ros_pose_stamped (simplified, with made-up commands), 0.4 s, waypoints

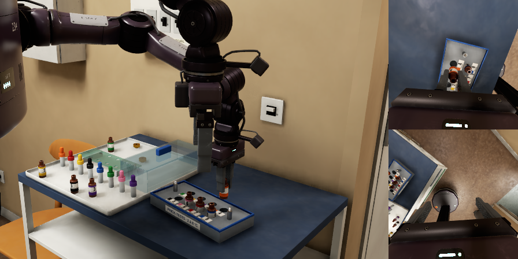R 505 -202 354, 0 0 -100, 0 -100 0, 110. L 599 187 106, 0 1 -100, -66 -75 0, 22. Base. Camera 452 -897 620, 6 95 -31, 100 -5 2
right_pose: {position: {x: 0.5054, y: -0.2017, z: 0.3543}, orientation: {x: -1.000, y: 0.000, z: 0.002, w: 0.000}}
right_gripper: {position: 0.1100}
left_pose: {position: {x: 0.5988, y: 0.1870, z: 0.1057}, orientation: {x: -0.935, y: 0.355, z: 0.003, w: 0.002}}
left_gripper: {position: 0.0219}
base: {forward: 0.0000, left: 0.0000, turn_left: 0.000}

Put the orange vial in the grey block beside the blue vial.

right_pose: {position: {x: 0.5050, y: -0.2003, z: 0.3546}, orientation: {x: -1.000, y: 0.000, z: 0.001, w: 0.000}}
left_pose: {position: {x: 0.6026, y: 0.1828, z: 0.0897}, orientation: {x: -0.935, y: 0.355, z: 0.000, w: 0.001}}
left_gripper: {position: 0.0000}
base: {forward: 0.0001, left: -0.0004, turn_left: -0.001}
